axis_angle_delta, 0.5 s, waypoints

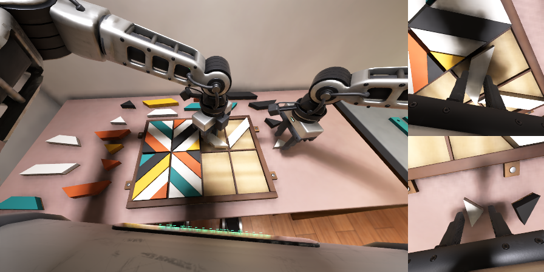R 384 -242 31, 0 0 -100, 98 20 0, 45. L 372 0 48, 0 0 -100, 77 -64 0, 30. Base. Head 4 55. Camera 112 5 415, 57 4 -82, 7 -100 0

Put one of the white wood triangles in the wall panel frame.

right position: 0.0 0.0 -0.6; rotation: -0.77 0.18 0.62 0.6; gripper: 0.0
left position: 0.0 0.0 -1.1; gripper: 2.0
base: 0.0 0.0 0.0
head: 0.0 -0.1
